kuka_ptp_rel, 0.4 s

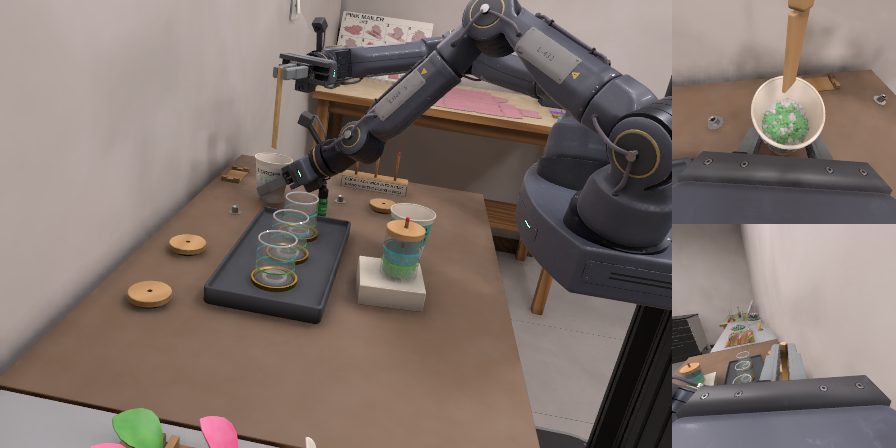R joints 36 74 62 67 17 45 -103, 670 -62 258, 32 95 0, 95 -32 0, 11. L joints -45 84 -41 80 -4 -19 33, 672 -54 30, 78 -21 -59, -26 -97 0, 52. Torso joints 557. Base. Camera 420 1112 462, 9 -92 -39, -98 -14 12

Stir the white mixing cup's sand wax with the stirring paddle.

R: PTP_REL {A1 0.96, A2 3.91, A3 -0.58, A4 -0.74, A5 -0.90, A6 0.19, A7 -3.24}
R: GRIP(0.0)
L: GRIP(49.0)
